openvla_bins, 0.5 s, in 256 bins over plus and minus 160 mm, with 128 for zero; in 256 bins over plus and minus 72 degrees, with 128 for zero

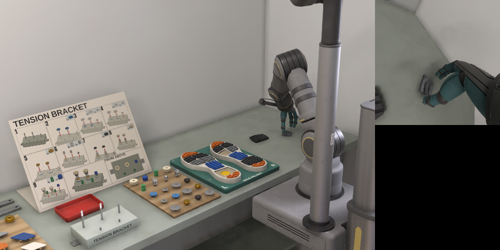R 402 9 2126, 4 93 37, 62 -31 72, 58, tips 13 4 105, 17 75 106, 3 75 105. Base. Camera 844, -4 -93 -37

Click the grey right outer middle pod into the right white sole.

128 139 133 128 128 128 184 128 128 128 128 128 128 128 128 128 128 128 128
